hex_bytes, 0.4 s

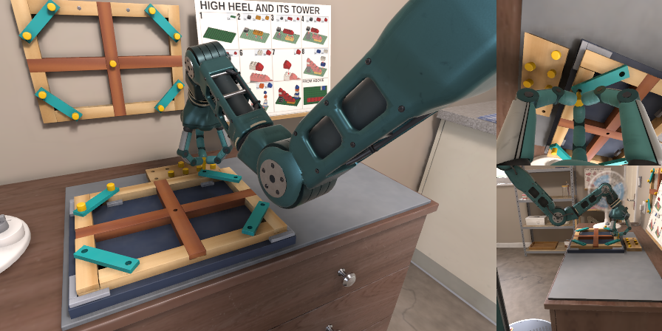R -91 312 643, 0 100 0, 29 0 -96, 9, tips 0 -13 135, 11 6 136, -11 7 135. Base. Camera 386, 1 44 90, 100 -3 0

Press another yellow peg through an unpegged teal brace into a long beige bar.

80280D873800800800F3D800800800800800800800800800800800800
